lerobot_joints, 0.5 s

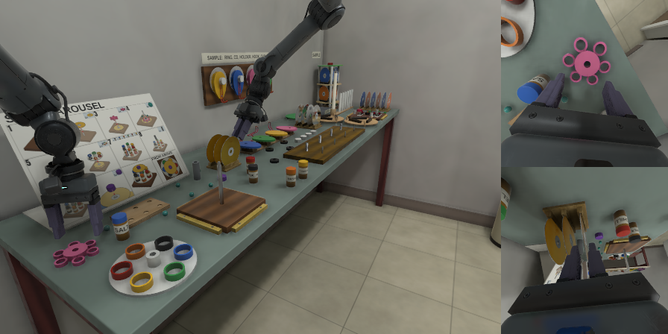R joints 45 62 -85 79 -40 28 11, 409 -315 895, 4 67 -74, -100 -2 -6, 18. L joints 49 44 -91 82 -60 -25 75, 387 294 821, -5 7 -100, 75 66 0, 71. Torso joints 592. Base. Camera -257 527 1164, 55 -76 -35, -81 -58 -3
{"right_j1.pos": 45.4, "right_j2.pos": 61.6, "right_j3.pos": -85.4, "right_j4.pos": 78.9, "right_j5.pos": -39.6, "right_j6.pos": 28.3, "right_j7.pos": 11.1, "right_grip.pos": 19, "left_j1.pos": 49.3, "left_j2.pos": 43.5, "left_j3.pos": -91.1, "left_j4.pos": 82.3, "left_j5.pos": -60.2, "left_j6.pos": -25.5, "left_j7.pos": 75.1, "left_grip.pos": 76, "t1.pos": 592.4, "forward.pos": 0.0, "left.pos": 0.0, "turn_left.pos": 0.0}

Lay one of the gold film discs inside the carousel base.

{"right_j1.pos": 45.9, "right_j2.pos": 60.1, "right_j3.pos": -87.8, "right_j4.pos": 78.3, "right_j5.pos": -37.2, "right_j6.pos": 27.8, "right_j7.pos": 12.3, "right_grip.pos": 19, "left_j1.pos": 49.3, "left_j2.pos": 43.6, "left_j3.pos": -91.1, "left_j4.pos": 82.4, "left_j5.pos": -60.2, "left_j6.pos": -25.5, "left_j7.pos": 75.1, "left_grip.pos": 76, "t1.pos": 592.1, "forward.pos": -0.1, "left.pos": 0.1, "turn_left.pos": 0.0}
